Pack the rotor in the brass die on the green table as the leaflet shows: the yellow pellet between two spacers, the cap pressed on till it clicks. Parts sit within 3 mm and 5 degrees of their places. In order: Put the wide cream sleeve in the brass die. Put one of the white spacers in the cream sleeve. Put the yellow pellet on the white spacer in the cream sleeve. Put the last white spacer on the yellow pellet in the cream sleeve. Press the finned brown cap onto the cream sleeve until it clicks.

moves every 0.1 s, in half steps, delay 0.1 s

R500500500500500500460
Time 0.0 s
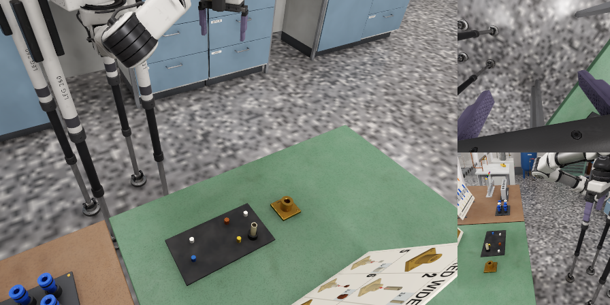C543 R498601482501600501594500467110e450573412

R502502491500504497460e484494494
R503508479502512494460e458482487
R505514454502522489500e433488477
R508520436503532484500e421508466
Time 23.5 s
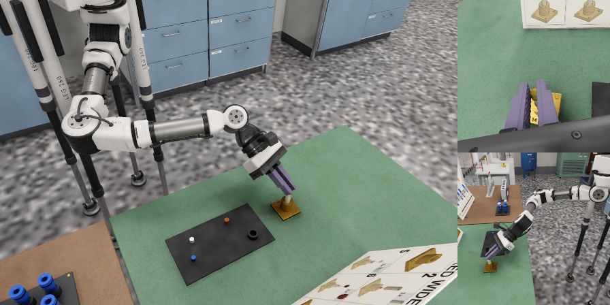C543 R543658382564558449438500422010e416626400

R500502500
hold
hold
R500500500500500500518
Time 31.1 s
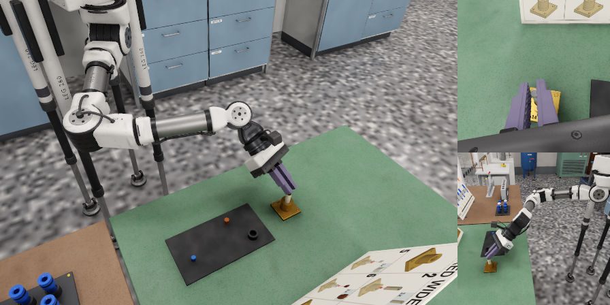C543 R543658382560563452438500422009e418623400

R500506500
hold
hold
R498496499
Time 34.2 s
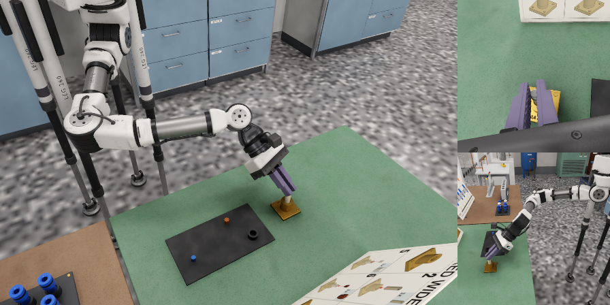C543 R543659382560563452438500422014e418624400

hold
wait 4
R493492502500502500500
R482484503500504500500
R460482497500508500500
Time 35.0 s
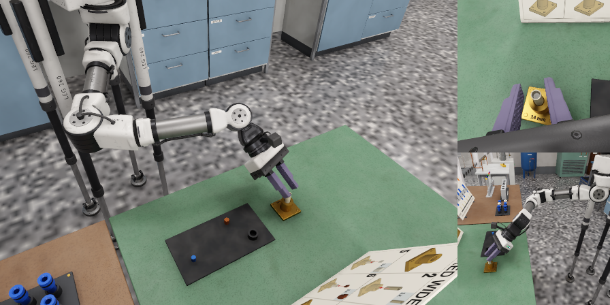C543 R543658382560563451437500422028e418624400

R440490487500510500500e450492497
R422500480500512500500
R413510475500512500500
R410518473500514500500
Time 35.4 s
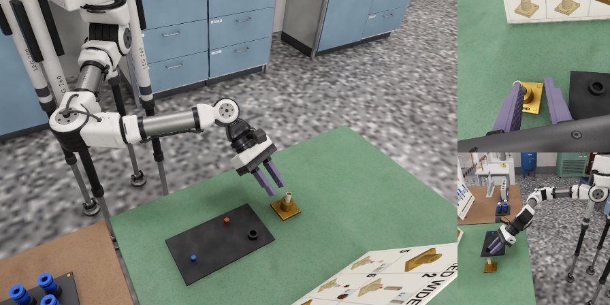C543 R532656380557563448432500426028e409623399

R411524471500514500500
R416528469500514500500e429512515
R420532468500514500500e432514518
R434536472500512500500
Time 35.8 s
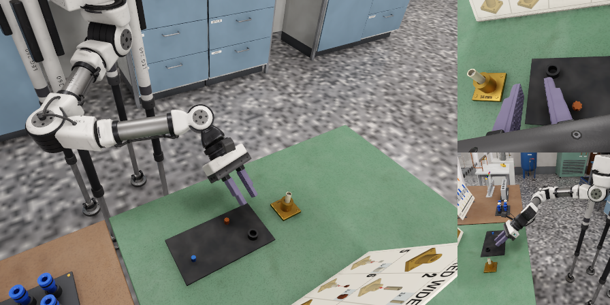C543 R514660375552563442426500433028e393626402

R453536478502508501500
R475528486502506501500
R489518491
R497510497
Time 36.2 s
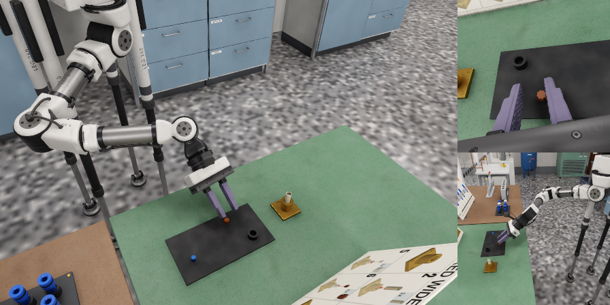C543 R504666370548563439422500438028e385630405

R498504499
hold
hold
hold
R501512496
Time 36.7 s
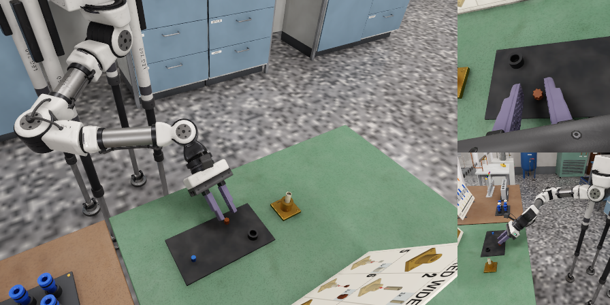C543 R503668370548563439421500438028e385631406

R502524491
R502526494
R501516496
hold
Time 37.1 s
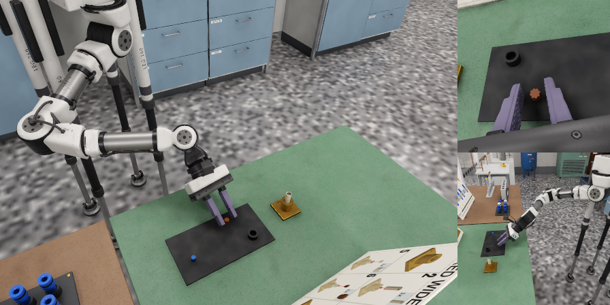C543 R504672369548563439421500438028e385633406

hold
hold
R500500500500500500472
hold
hold
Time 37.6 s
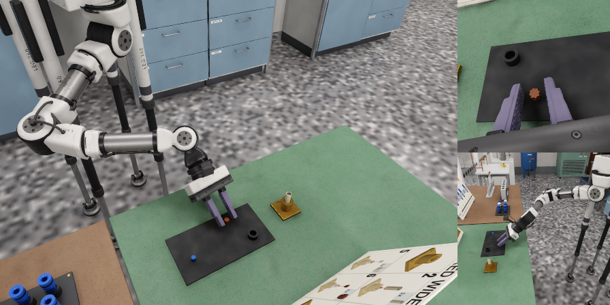C543 R504672369548563439421500438027e385633406

hold
hold
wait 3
R503488503
R510476504
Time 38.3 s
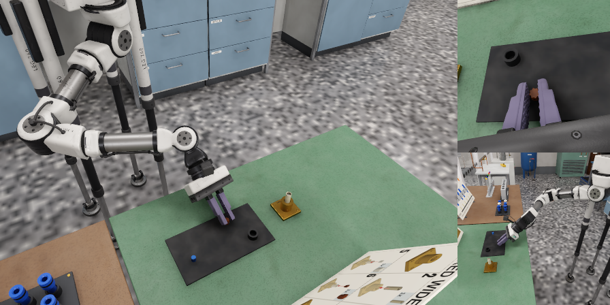C543 R504672369548563439421500438013e385633406

R529462509500496500500
R549456516500492500500e541470480
R568456525500488500500e556468477
R579456528498486499500e565472480
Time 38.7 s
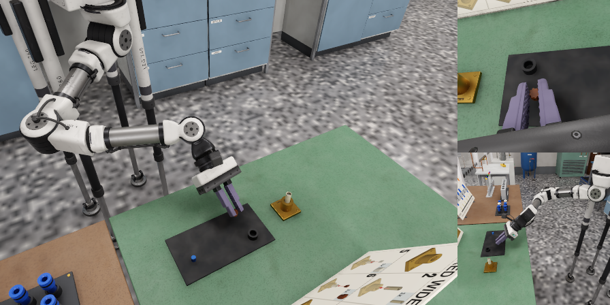C543 R511664371550563441423500436013e390629404

R586460529498486499500e568476482
R587462530500486500500
R589468532500484500500
R587470530500484500500
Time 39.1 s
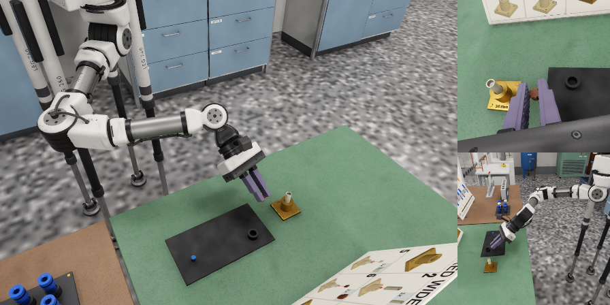C543 R528657376555563446430500429013e404624400

R577482527498488499500
R563492522498490499500
R536506513500492500500
R516512506
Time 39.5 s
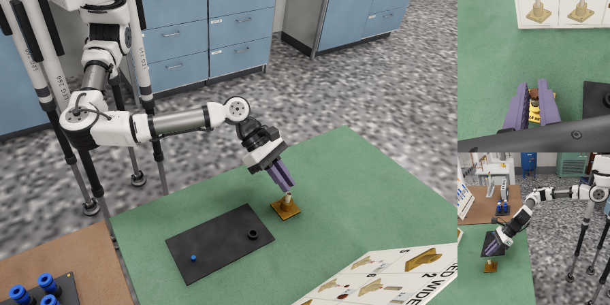C543 R543654381560563450436500423013e417621399

hold
hold
R500500500
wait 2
R500504500
R500508500
